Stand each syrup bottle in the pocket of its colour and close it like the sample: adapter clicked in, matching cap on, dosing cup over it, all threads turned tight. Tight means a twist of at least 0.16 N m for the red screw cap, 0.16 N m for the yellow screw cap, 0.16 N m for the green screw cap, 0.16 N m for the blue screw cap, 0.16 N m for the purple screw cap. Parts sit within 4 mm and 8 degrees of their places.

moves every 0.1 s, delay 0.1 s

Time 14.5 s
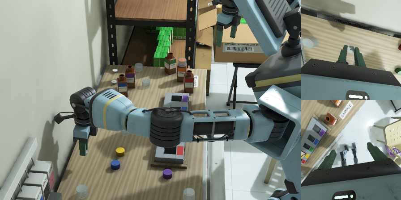C533 R573712679494600505566500575090e646673707 L441755560491600501512500599022e510700515

R446519540505509506500e470510493 L555475524e511487478
R446521540506509506487e468511490 L557479524e508490483
R446522540507509506500e465513487 L558482524e506492489
R446523539507508506500e463515484 L559484525e504492494
R448526538507508506500e462518482 L559486526501499499500e503492499
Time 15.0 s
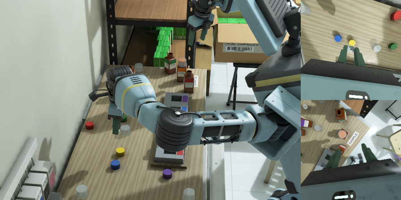C533 R545723701487598517578500563064e628679702 L471742571490600501512501599022e514693504

R451529536507508506500e461522478 L557487525e500491504
R459529530506507505500e465523477 L557489525e498491509
R470526522505506504500 L558490525e498487514
R482519514503504503500 L553493522
R493508506 L541496517
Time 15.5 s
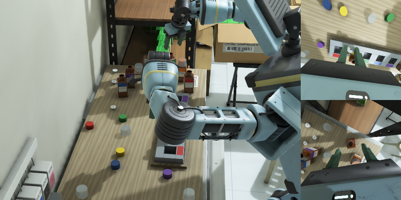C533 R522740720483594530586500551064e607692690 L506735585490600501511500599022e514687508

R498501501501500501500 L526498511
L511499505
hold
hold
hold
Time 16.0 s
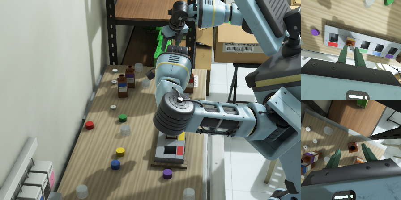C533 R521740721482593531586500551064e607693690 L515734589491600501511500599022e514685511

L505509500
L508517499
R500500500 L506516499500501500500
L503511500
L501508500
